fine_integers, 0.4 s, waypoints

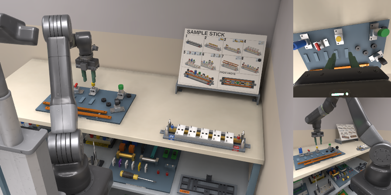R 610 157 121, 0 -1 -100, -5 -100 1, 40. Base. Camera -699 -518 933, 81 23 -54, 26 -96 -1
60980,15712,12050,31319,-833,-59,4013,0,0,0

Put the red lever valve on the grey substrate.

63355,24896,9995,31361,2330,-6,4013,-5,35,3
